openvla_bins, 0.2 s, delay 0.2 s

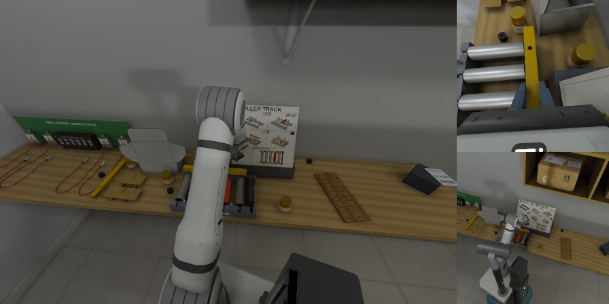R -84 83 868, -59 59 55, 10 -63 77, 23. Base. Head -70 39. Camera 698, 0 -78 -63

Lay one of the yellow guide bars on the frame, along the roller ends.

128 128 128 128 128 128 0 128 128 128 128 128
